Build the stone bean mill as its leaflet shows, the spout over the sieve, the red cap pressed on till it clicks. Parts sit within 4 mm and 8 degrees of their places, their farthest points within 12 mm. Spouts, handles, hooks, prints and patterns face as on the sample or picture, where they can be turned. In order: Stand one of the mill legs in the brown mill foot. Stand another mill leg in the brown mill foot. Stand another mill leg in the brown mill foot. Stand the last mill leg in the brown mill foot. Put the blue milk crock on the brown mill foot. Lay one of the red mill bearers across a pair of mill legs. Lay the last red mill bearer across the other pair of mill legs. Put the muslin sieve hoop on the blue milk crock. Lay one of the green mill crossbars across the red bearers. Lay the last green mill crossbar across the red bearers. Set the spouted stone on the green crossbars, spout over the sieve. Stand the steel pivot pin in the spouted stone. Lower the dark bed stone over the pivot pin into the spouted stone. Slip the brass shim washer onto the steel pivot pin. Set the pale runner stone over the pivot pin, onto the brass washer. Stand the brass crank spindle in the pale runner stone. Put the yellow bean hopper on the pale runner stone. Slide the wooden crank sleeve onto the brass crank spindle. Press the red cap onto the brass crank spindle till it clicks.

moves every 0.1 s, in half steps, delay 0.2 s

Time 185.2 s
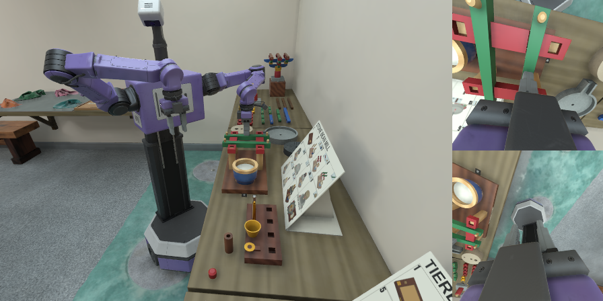C528 R454594460500600500413500450039e366531447 L524629526500600500510500600000e541568604

L498464496
L498476496
L498486496
hold
L497498497
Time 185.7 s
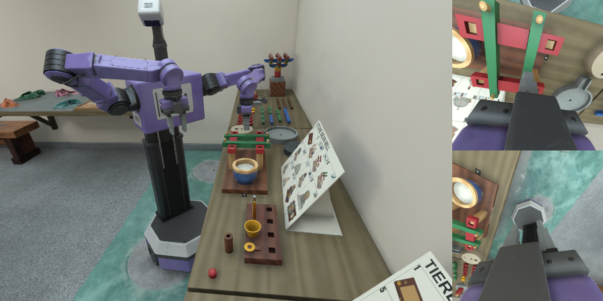C528 R454593460500600500413500450039e366530447 L524622526500600500510500600000e541567604

hold
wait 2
B500500502
B502500509
B504500519
B506500531
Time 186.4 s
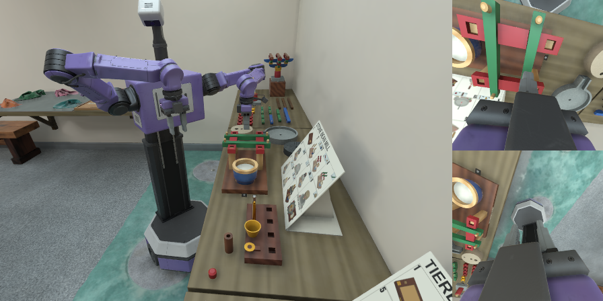C528 R454593460500600500413500450039e366530447 L524621526500600500510500600000e541566604

B508500542
R501502499 L501502499 B511501551
B513501561
B515501570
L500500497 B517501578
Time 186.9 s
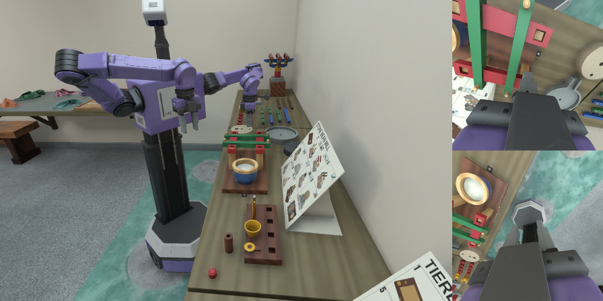C528 R467593462500600500419500441039e379530440 L529621536500600500498500600000e538566613

L500500500 B519502584
B520502591
R499500507 B520502595
R498498514 B521502596
L495502517499498499500 B521503598
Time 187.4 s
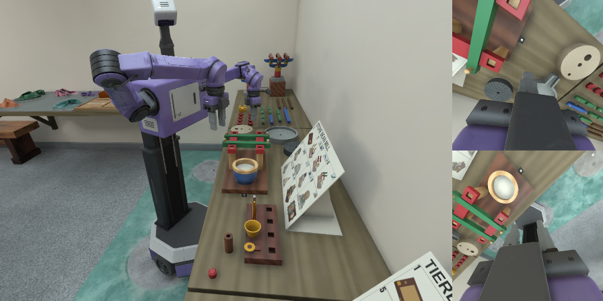C528 R495594470500600501437501422039e414530430 L536621557500600501473499596000e524568637

B521503598
R489500515499498499500 B522503598
R479496505 B521503592
B519503587
B517503581
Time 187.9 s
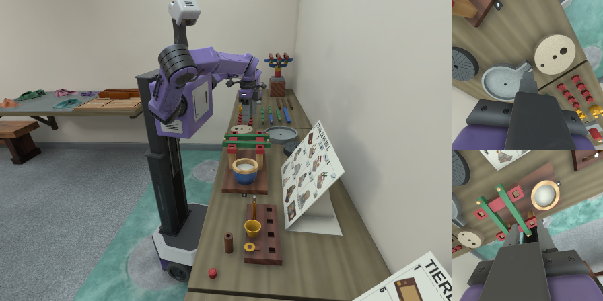C528 R524594494500600500464500407039e459527431 L537622589500600500444500583000e495572663

B516502572
B516502565
R497500500 B514502557
L487496499 B512502549
B509502538
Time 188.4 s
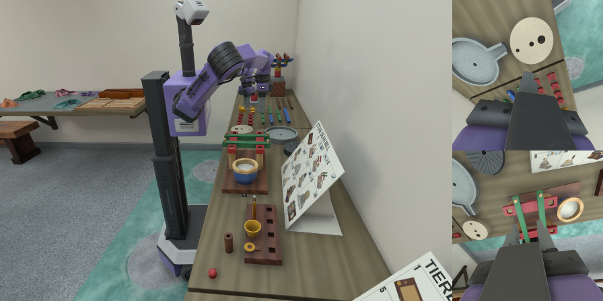C528 R542594517500600500490500401039e497528441 L530622612499600500425499566000e471571674

R497502495 B507502527
L503502497 B504501516
R497502495500502500500 L500500497500502500500 B502501507
hold
hold
